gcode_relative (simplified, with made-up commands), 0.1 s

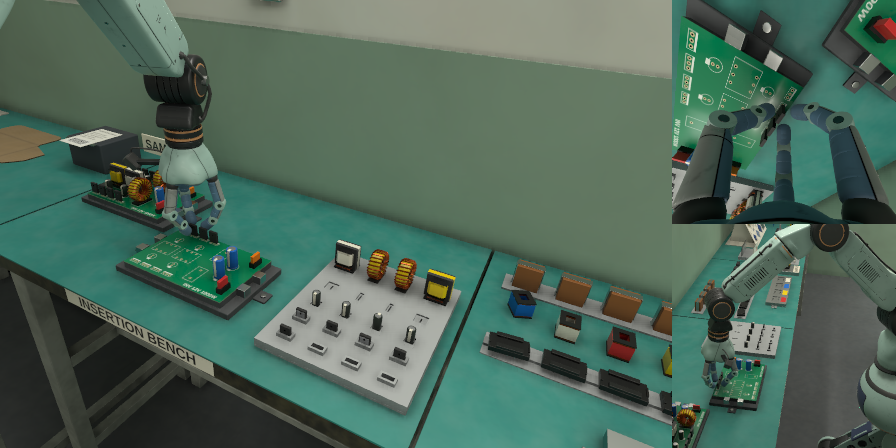R 493 180 35, 2 0 -100, 100 1 2, 21, tips 0 -20 146, 15 9 146, -15 9 146. Base. Camera -18 -348 432, 79 38 -48, 47 -88 6

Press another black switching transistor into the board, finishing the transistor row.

G91 G1 X-0.2 Y-1.0 Z5.5 A0.0 B0.0 C0.0 S21.7
